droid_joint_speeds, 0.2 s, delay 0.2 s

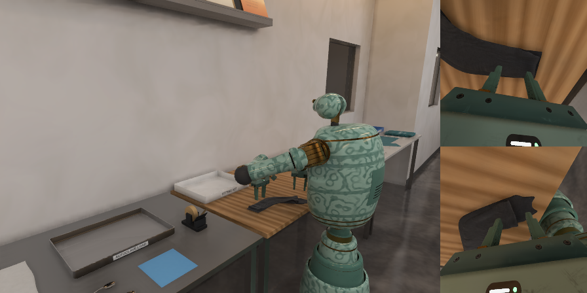R joints 47 35 -65 136 107 -137 18, 300 -116 81, 1 6 -100, -88 -47 -3, 50. L joints 72 36 -83 112 103 -109 105, 415 130 67, 0 0 -100, 8 100 0, 49. Torso joints 323. Base. Camera -474 1359 706, 68 -70 -22, -71 -70 -1

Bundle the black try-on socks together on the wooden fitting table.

[-0.20, 0.44, 0.65, -0.10, 0.05, 0.50, -0.37, 0.51, 0.08, -0.50, -0.07, -0.24, 0.07, -0.09, -0.24, 0.51, 0.000, 0.000, 0.000, 0.00]
